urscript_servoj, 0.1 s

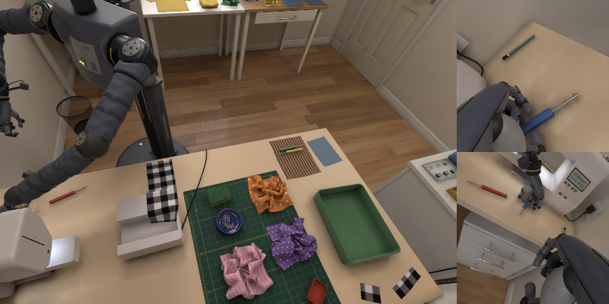R joints 46 73 -70 129 49 -47 29, 420 -221 880, 0 0 -100, 82 57 0, 15, tips 17 26 106, 18 68 108, 7 44 75, -10 40 66, -21 39 59. L joints 68 12 -103 47 101 -28 -24, 656 27 748, 0 0 -100, -63 78 0, 15, tips 17 -26 106, 17 -68 108, 6 -44 74, -10 -40 66, -22 -39 59. Torso joints 708. Base. Camera 562 821 1677, -54 -23 -81, -49 87 8
servoj([0.7983, 1.2740, -1.2174, 2.2541, 0.8556, -0.8120, 0.5069]) # right
rq_move(215) # right
set_thumb([0.017, 0.026, 0.106]) # right
set_index([0.018, 0.068, 0.108]) # right
set_middle([0.007, 0.044, 0.075]) # right
set_ring([-0.010, 0.040, 0.066]) # right
set_little([-0.021, 0.039, 0.059]) # right
servoj([1.1938, 0.2051, -1.7957, 0.8162, 1.7662, -0.4834, -0.4198]) # left
rq_move(215) # left
set_thumb([0.017, -0.026, 0.106]) # left
set_index([0.017, -0.068, 0.108]) # left
set_middle([0.006, -0.044, 0.074]) # left
set_ring([-0.010, -0.040, 0.066]) # left
set_little([-0.022, -0.039, 0.059]) # left
set_torso([0.708])
set_base([0.000, 0.000, 0.0000])

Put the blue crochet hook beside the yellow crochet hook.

rq_move(213) # right
set_little([-0.021, 0.040, 0.059]) # right
servoj([1.1820, 0.1968, -1.7861, 0.7961, 1.7721, -0.4844, -0.4398]) # left
set_thumb([0.017, -0.025, 0.106]) # left
set_middle([0.007, -0.044, 0.075]) # left
set_ring([-0.010, -0.041, 0.066]) # left
set_little([-0.021, -0.039, 0.059]) # left
set_base([0.000, 0.000, 0.0004])
